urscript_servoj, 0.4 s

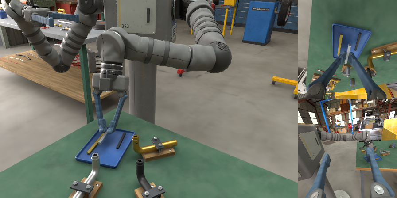R joints 5 28 40 136 -91 114 -66, 304 -228 1171, 16 98 -7, 99 -16 3, 124. L joints 68 23 -70 96 88 -115 103, 616 77 922, 37 2 -93, -3 100 2, 6. Camera 1158 349 1326, -86 -23 -45, -27 96 2
servoj([0.0924, 0.4812, 0.6935, 2.3682, -1.5823, 1.9811, -1.1575]) # right
rq_move(0) # right
servoj([1.1819, 0.4083, -1.2203, 1.6696, 1.5377, -2.0140, 1.8022]) # left
rq_move(242) # left

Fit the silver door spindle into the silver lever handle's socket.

servoj([1.2522, 0.4341, -1.2075, 1.7406, 1.5243, -2.0391, 1.3869]) # left
rq_move(255) # left
